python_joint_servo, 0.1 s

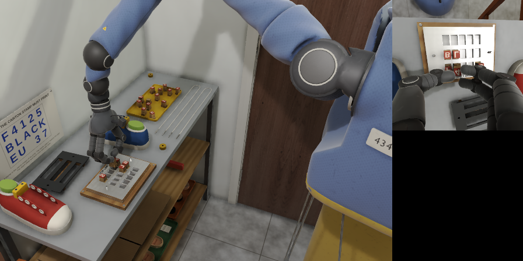R joints 30 119 -70 113 -40 22 86, 327 -782 886, 12 21 -97, 98 15 16, 7, tips 0 -16 159, 15 15 161, -15 13 160. Torso joints 688. Base. Camera 856 -39 1670, -64 -47 -60, -61 80 2
arm.servo_j([0.527, 2.083, -1.218, 1.970, -0.694, 0.382, 1.498])
arm.gripper.move(0.007)
arm.move_thumb(0.000, -0.016, 0.159)
arm.move_index(0.015, 0.015, 0.161)
arm.move_middle(-0.015, 0.013, 0.160)
torso.move(0.688)
base.move(0.000, 0.000, 0.000)

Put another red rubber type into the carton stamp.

arm.servo_j([0.527, 2.075, -1.227, 1.967, -0.686, 0.373, 1.497])
arm.gripper.move(0.005)
arm.move_thumb(0.000, -0.015, 0.158)
arm.move_index(0.015, 0.012, 0.160)
